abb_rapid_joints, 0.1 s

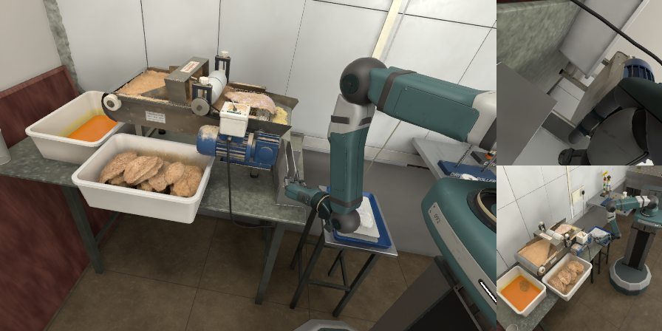R joints 57 85 117 -104 -84, 293 -411 893, -7 -98 -17, 100 -7 0, 2, tips 15 34 124, 16 59 125, 6 44 74. Torso joints 815. Base. Camera 517 288 1465, -7 -80 -60, -99 -1 12
MoveAbsJ [56.6,85.5,116.5,-104.2,-84.0], vmax, fine, tool0;
g_MoveTo 2.4;
Set_thumb [15.3,34.1,124.1];
Set_index [16.0,58.9,125.3];
Set_middle [6.2,44.0,74.2];
Set_torso [815.2];
Set_base [0.0,0.0,0.0];

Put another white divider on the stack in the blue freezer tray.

MoveAbsJ [57.5,84.7,116.1,-102.3,-84.0], vmax, fine, tool0;
g_MoveTo 2.2;
Set_thumb [15.3,33.9,124.2];
Set_index [15.9,59.3,125.4];
Set_middle [5.8,43.9,74.5];
Set_base [0.2,0.0,0.0];
